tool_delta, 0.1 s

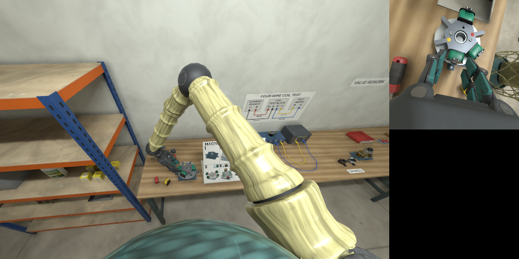R -132 787 502, 47 88 4, 8 0 -100, 46. Base. Camera 878, 0 66 75, 100 0 0

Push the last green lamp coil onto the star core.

R528489479500499503500 B500500500
